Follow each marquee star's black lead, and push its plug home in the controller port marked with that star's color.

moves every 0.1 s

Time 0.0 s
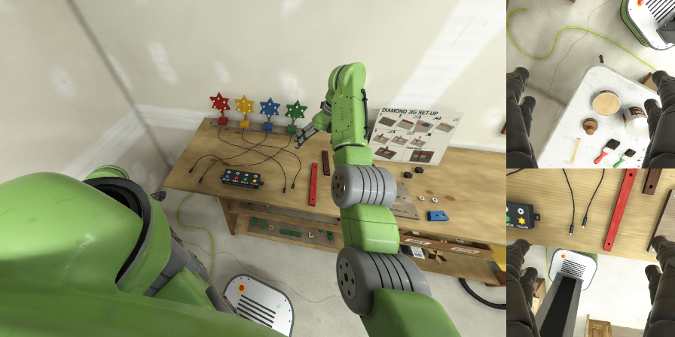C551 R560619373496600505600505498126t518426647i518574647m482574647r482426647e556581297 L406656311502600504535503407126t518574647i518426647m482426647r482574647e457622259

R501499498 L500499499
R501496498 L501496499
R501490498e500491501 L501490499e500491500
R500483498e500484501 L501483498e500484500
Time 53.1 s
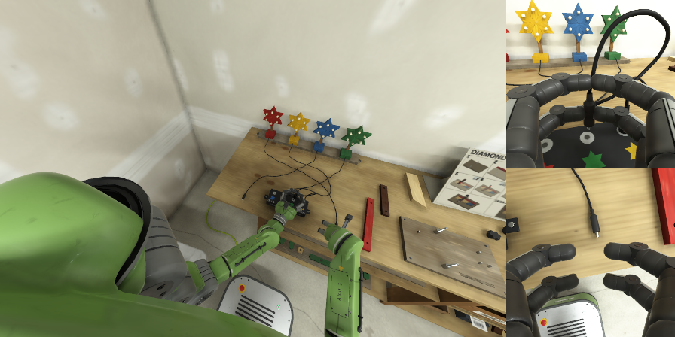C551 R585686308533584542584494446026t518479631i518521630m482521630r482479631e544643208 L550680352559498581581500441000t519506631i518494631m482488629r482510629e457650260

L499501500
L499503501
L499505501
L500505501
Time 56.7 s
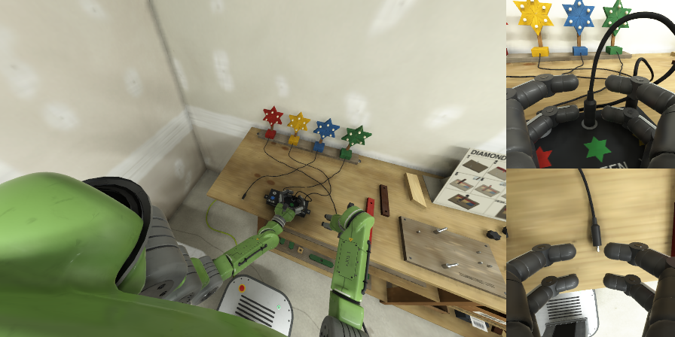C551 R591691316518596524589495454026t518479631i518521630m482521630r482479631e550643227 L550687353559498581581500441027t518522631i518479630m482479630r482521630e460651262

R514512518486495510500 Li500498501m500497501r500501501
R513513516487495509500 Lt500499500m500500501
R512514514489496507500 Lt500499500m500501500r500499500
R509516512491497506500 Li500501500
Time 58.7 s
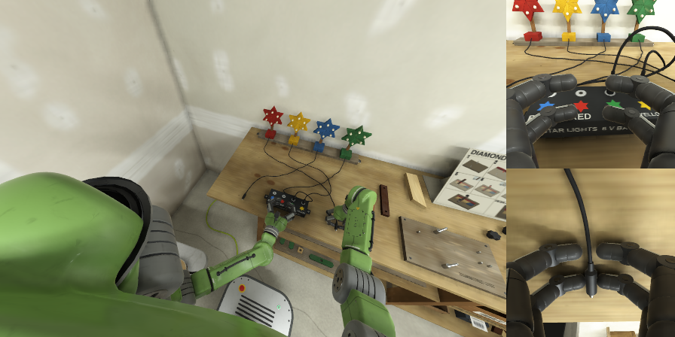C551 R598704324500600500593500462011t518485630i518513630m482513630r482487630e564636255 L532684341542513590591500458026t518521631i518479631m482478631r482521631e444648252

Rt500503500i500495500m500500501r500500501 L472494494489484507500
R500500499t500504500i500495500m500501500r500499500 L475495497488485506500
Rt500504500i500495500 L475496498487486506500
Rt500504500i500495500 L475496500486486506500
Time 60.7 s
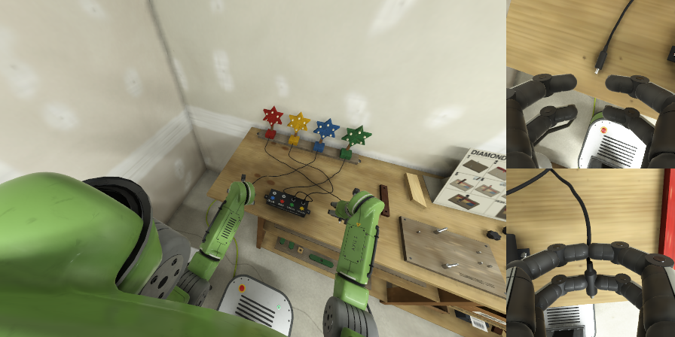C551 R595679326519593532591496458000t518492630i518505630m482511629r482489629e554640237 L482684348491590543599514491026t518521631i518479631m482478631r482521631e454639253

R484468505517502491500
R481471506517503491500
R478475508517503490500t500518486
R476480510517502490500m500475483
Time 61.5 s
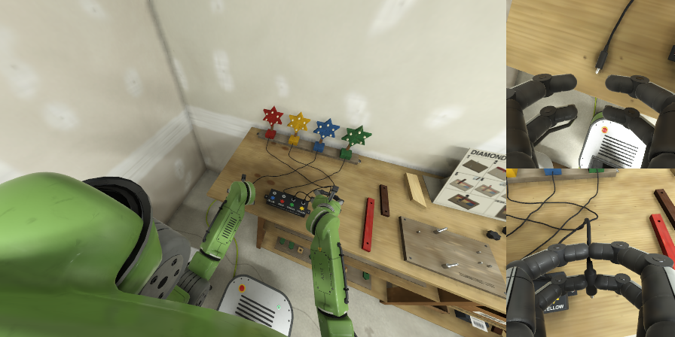C551 R574659336546556569585494448000t518492631i518505631m482511629r482489629e548645219 L482684348491590543599514491026t518521631i518479631m482478631r482521631e454639253

R465493514518502491500
R465495516518502491500
R464495517517502491500
R462497518517502491500
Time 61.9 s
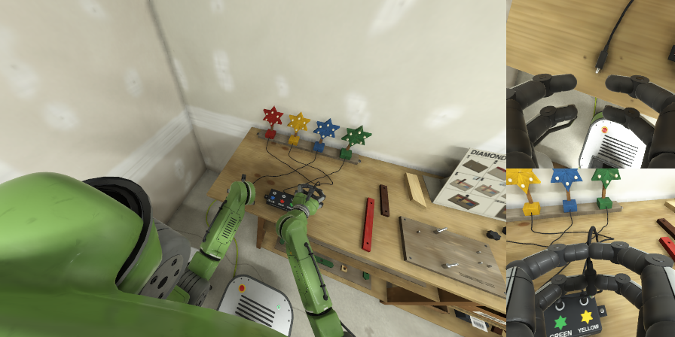C551 R559657343554531578583496444000t518492631i518505631m482511629r482489629e549647221 L482684348491590543599514491026t518521631i518479631m482478631r482521631e454639253

R461500520517502491500
R459507522517501491500
R460515523516501491500
R469527520512501493500
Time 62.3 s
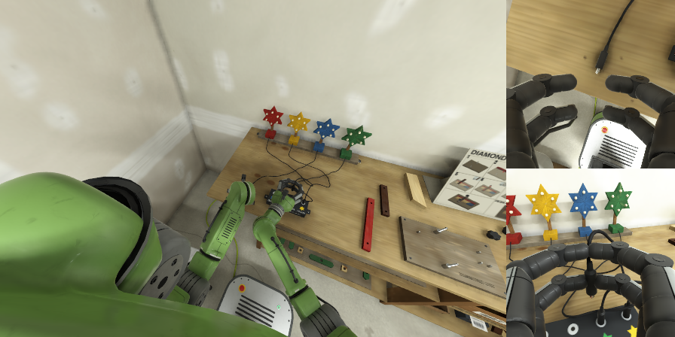C551 R542661353559505581581499441000t518492631i518505631m482511629r482489629e543648233 L482684348491590543599514491026t518521631i518479631m482478631r482521631e454639253

R479536516509500495500
R489538510505500498500
R496534506502500499500
R500527502t500518486
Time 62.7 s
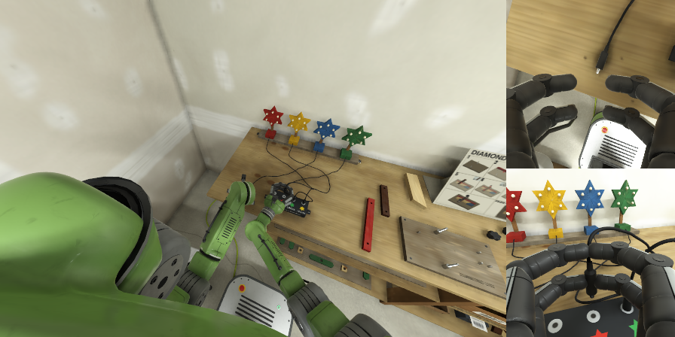C551 R538676357559497580580499441000t518492631i518505631m482511629r482489629e536646244 L482684348491590543599514491026t518521631i518479631m482478631r482521631e454639253

R501521501
R501511500
hold
hold
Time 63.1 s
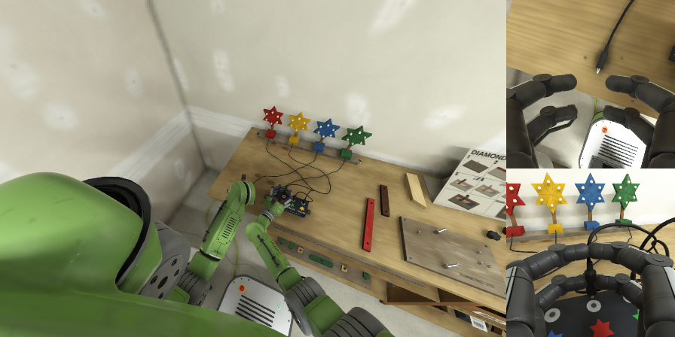C551 R538680358559497581581500441000t518492631i518505631m482511629r482489629e534645248 L482684348491590543599514491026t518521631i518479631m482478631r482521631e454639253

hold
hold
hold
R501500499
hold
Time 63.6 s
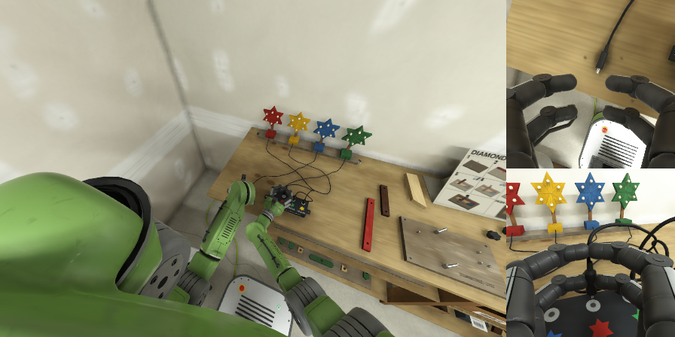C551 R538680358559497581581500441000t518492631i518505631m482511629r482489629e534645247 L482684348491590543599514491026t518521631i518479631m482478631r482521631e454639253

hold
hold
hold
hold
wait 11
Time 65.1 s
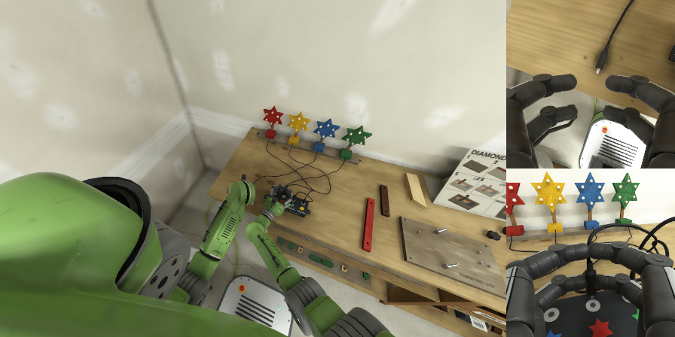C551 R538680358559497581581500441000t518493631i518505631m482511629r482489629e534645247 L482684348491590543599514491026t518521631i518479631m482478631r482521631e454639253

hold
hold
hold
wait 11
R501500498
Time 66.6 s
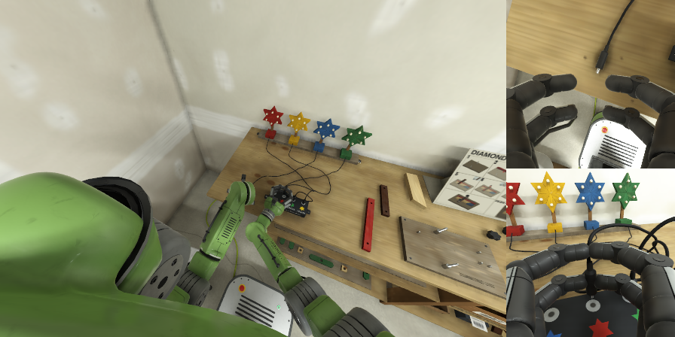C551 R538680358559497581581500441000t518493631i518505631m482511629r482489629e534645247 L482684348491590543599514491026t518521631i518479631m482478631r482521631e454639253

R501502498
R501504499
R501504499
R501504499
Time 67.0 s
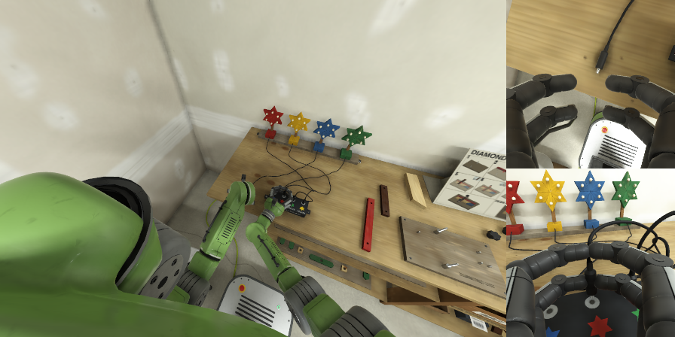C551 R539682357559497581581500441000t518493631i518505631m482511629r482489629e534645248 L482684348491590543599514491026t518521631i518479631m482478631r482521631e454639253

R501505499
R501505499
R500504499
R500505499
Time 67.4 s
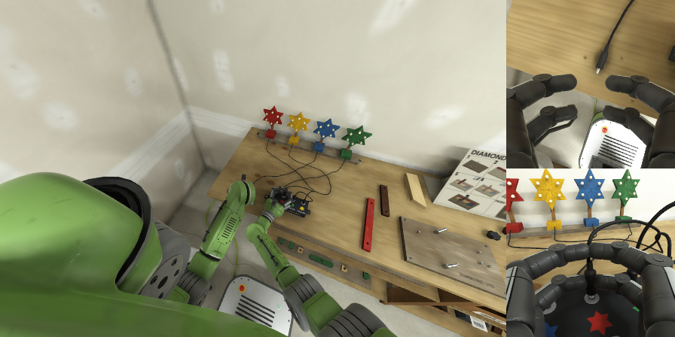C551 R539684357559497581581500441000t518493631i518505631m482511629r482489629e533645250 L482684348491590543599514491026t518521631i518479631m482478631r482521631e454639253

R501506498
R502506498m500475482
R502507498
R501509499
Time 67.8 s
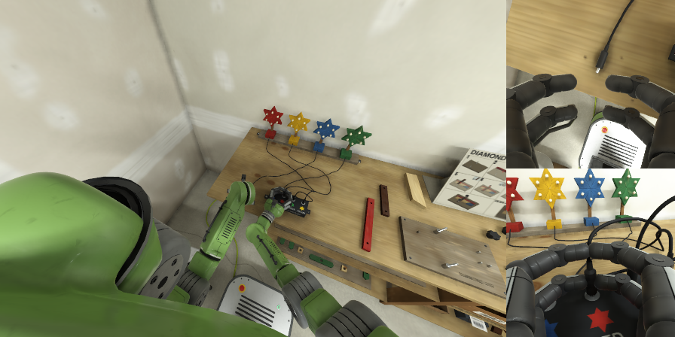C551 R539685358559497581581500441000t518493631i518505631m482511629r482489629e533644252 L483684348491590543599514491026t518521631i518479631m482478631r482521631e454639254

R501510498
R502511498
R502510499
R502512498r500525482
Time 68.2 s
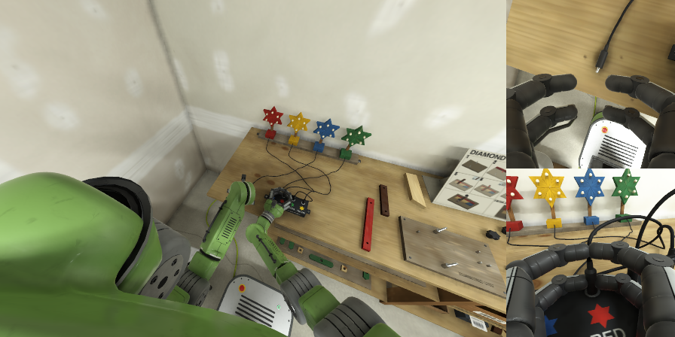C551 R539686359559497581581500441000t518493631i518505631m482511629r482489629e531643254 L482684349491590543599514491026t518521631i518479631m482478631r482521631e454639254

R502514498
R501501501499500500500
hold
Rt500518486
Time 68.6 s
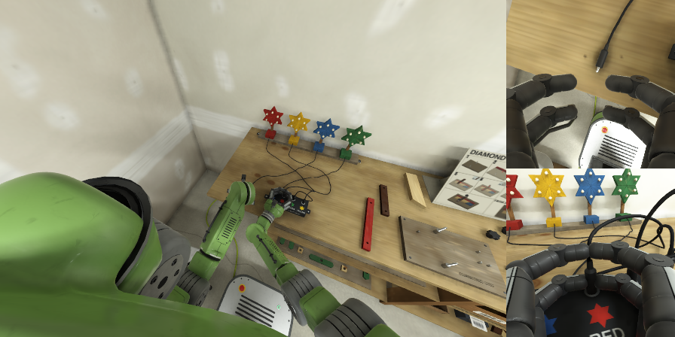C551 R539686359559498581581500441000t518493631i518505631m482511629r482489630e532644253 L483684349491590543599514491026t518521631i518479631m482478631r482521631e454639254

hold
hold
R500501501
R500500500500500500500
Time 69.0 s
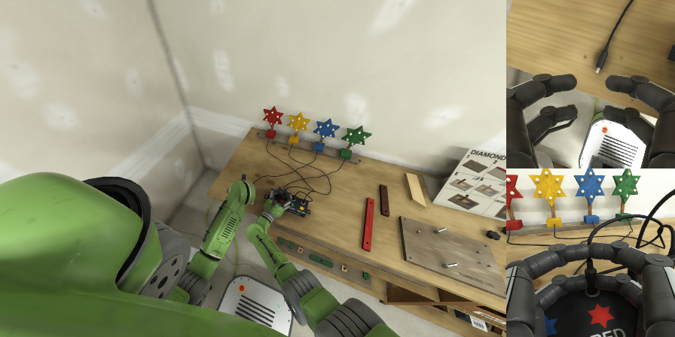C551 R539686358559497581581500441000t518493631i518505631m482511629r482489629e532644253 L482684348491590543599514491026t518521631i518479631m482478631r482521631e454639254

hold
hold
hold
Rt500517487i500474478m500476483r500524483 L501502503498502500500
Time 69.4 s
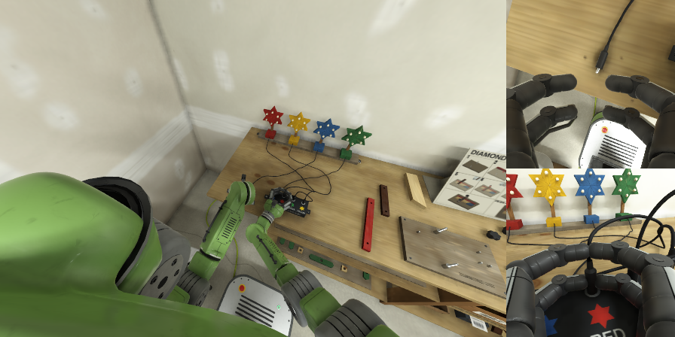C551 R539686358559498581581500441000t518493631i518505631m482511629r482489629e532644252 L482684348491590543599514491026t518521631i518479631m482478631r482521631e454639253

Rt500507493i500486488m500486491r500514491 L502504506495503500500
Rt500493499i500506497m500502499r500498499 L503506510492505500500
Rt500486501i500515499m500510501r500490501 L504507512491506499500
Rt500485502i500517499m500511501r500489501 L504510514489507499500
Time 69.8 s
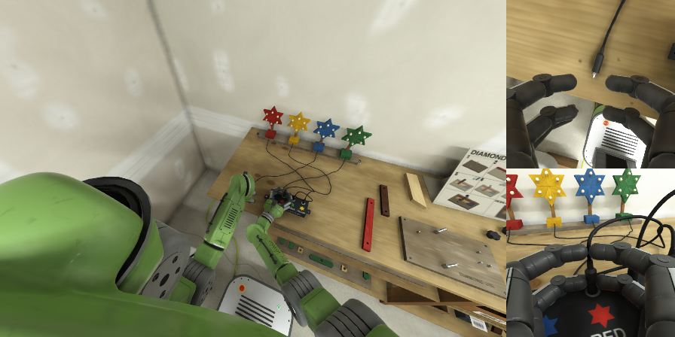C551 R539686358559498581581500441006t518487630i518509629m482514629r482487629e532644252 L484687352494594534598512483026t518521631i518479631m482478631r482521631e458639260

Rt500490501i500514501m500510501r500489501 L505512516487508499500
Rt500498500i500506501m500504501r500496501 L506513517487509499500
L506514517487509499500
Rm500499500 L505516515488508499500
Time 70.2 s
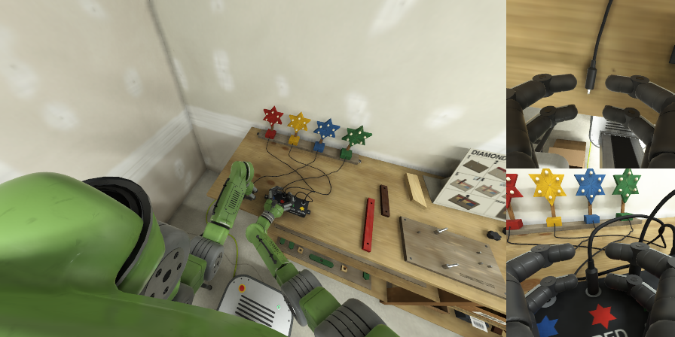C551 R539686358559498581581500441028t518478631i518522631m482522631r482478631e532644252 L486693358498599516595507469026t518521631i518479631m482478631r482521631e463637276

Ri500499500r500501500 L504517513489507499500
Rm500499500 L503518511491506500500
L503517508493505500500
L502515504496503499500
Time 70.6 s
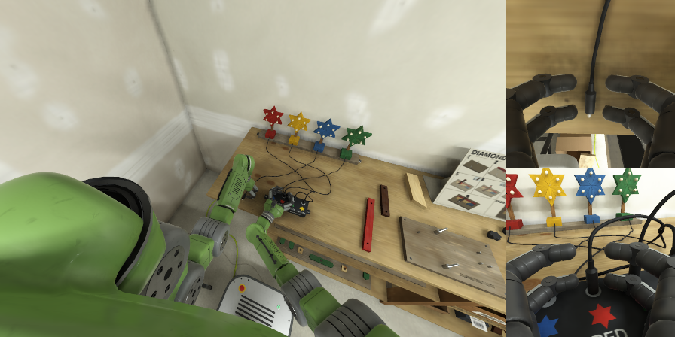C551 R538686358559498581581500441026t518479631i518521631m482521630r482479631e532644251 L487701363500600501592501460026t518521631i518479631m482478631r482521631e466634288

L501512501
L501507499500501500500
hold
hold
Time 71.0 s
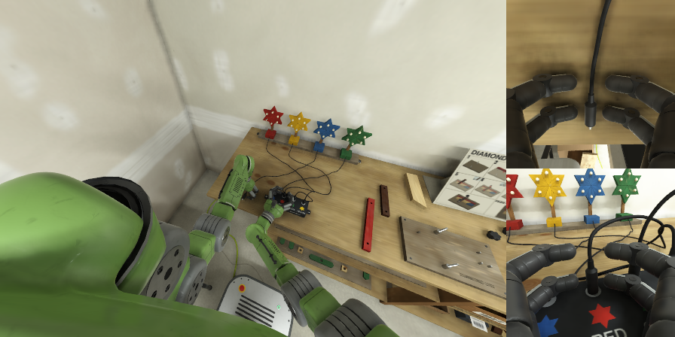C551 R538686358559498581581500441026t518479631i518521631m482521631r482479631e532644252 L488704364500600500591500459026t518521630i518479630m482479630r482521630e466635290

hold
Lt500498500i500502500m500503500r500497500
Lt500496500i500505500m500505500r500495500
hold
Lt500496500i500505500m500505500r500495500
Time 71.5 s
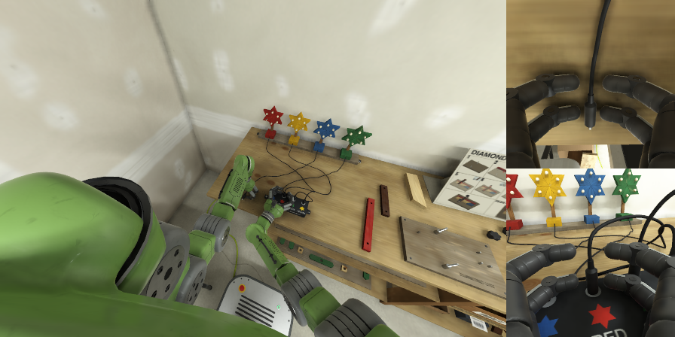C551 R538686358559498581581500441026t518479631i518521631m482521631r482479631e532644252 L488704364500600500591500458019t518518630i518482630m482482630r482517630e466635290

Li500505500m500505500r500495500
Lt500497500
Lt500497500i500504500m500504500r500496500
Lt500497500i500504500m500502500r500500501
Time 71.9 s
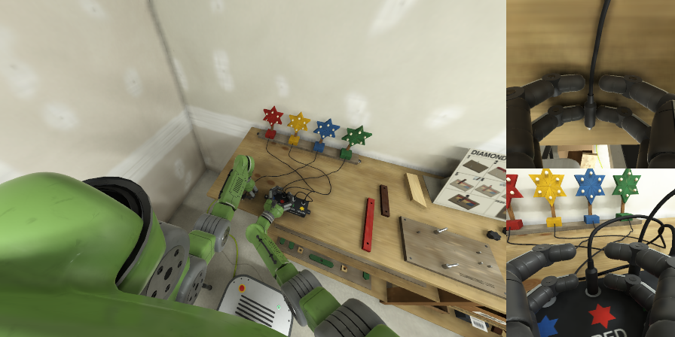C551 R538686358559498581581500441026t518479631i518521631m482521631r482479631e532644252 L488704364500600500591500458011t518514630i518487630m482486630r482513630e466635290

Lt500496500i500504500m500499500
Lt500496500i500504500r500501500
Lt500496500i500504500
Lt500496500i500504500
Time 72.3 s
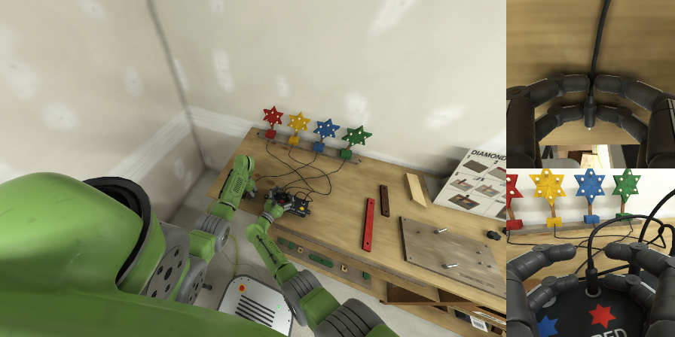C551 R538686358559498581581500441026t518479631i518521631m482521631r482479631e532644252 L488704364500600500591500458002t518510630i518492630m482486630r482513630e466635290

Li500504501
Lt500496500i500505500
hold
Lt500496500i500506500
